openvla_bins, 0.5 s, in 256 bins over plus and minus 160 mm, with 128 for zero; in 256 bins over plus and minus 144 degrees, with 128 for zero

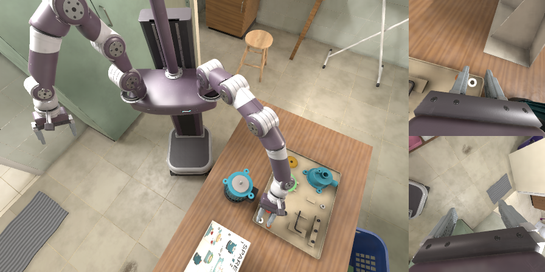R -589 0 747, -26 69 68, -74 31 -60, 94. L 266 379 826, -26 90 35, -92 -34 19, 37. Base. Camera 1004, -3 -45 -89

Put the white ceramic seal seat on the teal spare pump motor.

129 128 128 128 128 128 255 133 133 142 126 132 134 100 128 128 128
